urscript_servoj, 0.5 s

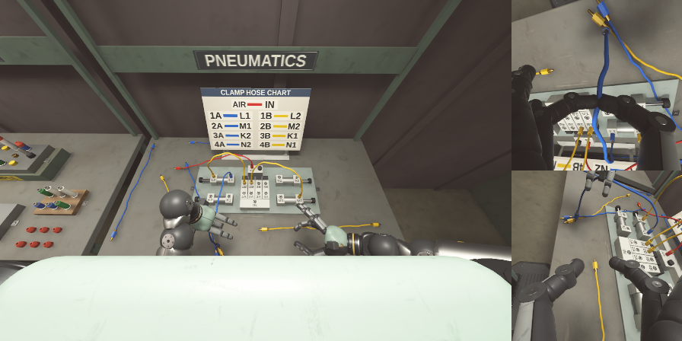R joints 49 87 -119 133 4 13 90, 245 -146 214, 22 86 -46, 92 -3 39, 30, tips 0 -24 145, 23 103 129, 0 23 147, -23 102 129. L joints -27 0 -11 140 13 -109 -110, 295 157 180, 6 -18 -98, 31 94 -15, 0, tips 0 10 129, 23 -77 146, 0 -5 130, -23 -78 145. Torso joints 924. Base. Head 0 57. Camera 122 -1 817, 54 0 -84, 0 -100 0
servoj([0.8572, 1.5124, -2.0695, 2.3208, 0.0734, 0.2286, 1.5784]) # right
rq_move(195) # right
set_thumb([0.000, -0.024, 0.145]) # right
set_index([0.023, 0.103, 0.129]) # right
set_middle([0.000, 0.023, 0.147]) # right
set_ring([-0.023, 0.102, 0.129]) # right
servoj([-0.4695, -0.0040, -0.1922, 2.4483, 0.2276, -1.9031, -1.9263]) # left
rq_move(255) # left
set_thumb([0.000, 0.010, 0.129]) # left
set_index([0.023, -0.077, 0.146]) # left
set_middle([0.000, -0.005, 0.130]) # left
set_ring([-0.023, -0.078, 0.145]) # left
set_torso([0.924])
set_base([0.000, 0.000, 0.0000])
set_head([-0.0003, 0.9988])

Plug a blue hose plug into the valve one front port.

servoj([0.8562, 1.5091, -2.0703, 2.3203, 0.0754, 0.2253, 1.5777]) # right
set_index([0.023, 0.102, 0.129]) # right
set_middle([0.000, 0.023, 0.146]) # right
servoj([-0.5229, -0.0723, -0.3041, 2.4838, 0.3066, -1.7584, -1.8937]) # left
set_thumb([0.000, -0.010, 0.114]) # left
set_middle([0.000, 0.022, 0.106]) # left
set_torso([0.925])
set_base([0.000, 0.000, -0.0004])
